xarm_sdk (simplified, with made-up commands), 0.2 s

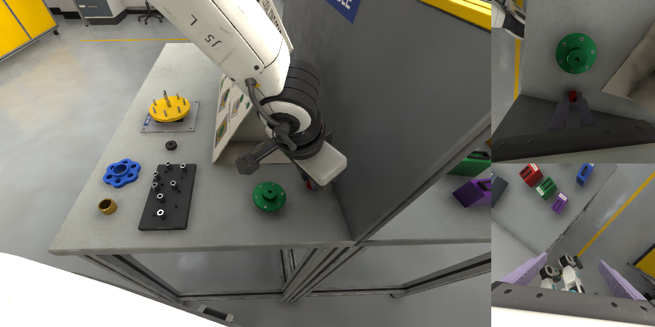R 310 -340 229, 0 0 -100, -64 -77 0, 128. L 435 -47 27, 32 -29 -90, 67 74 0, 20. Base. Head 15 49. Camera 145 20 387, 63 17 -76, 27 -96 0
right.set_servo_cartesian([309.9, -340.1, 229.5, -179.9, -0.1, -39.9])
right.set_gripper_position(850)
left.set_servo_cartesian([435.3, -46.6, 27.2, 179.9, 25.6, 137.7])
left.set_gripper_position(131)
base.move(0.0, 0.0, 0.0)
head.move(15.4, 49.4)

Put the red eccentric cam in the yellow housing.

right.set_servo_cartesian([309.8, -339.8, 229.3, -179.9, -0.1, -39.9])
left.set_servo_cartesian([431.1, -42.6, 53.2, 179.9, 25.6, 137.7])
left.set_gripper_position(2)
base.move(-0.1, 0.1, 0.0)
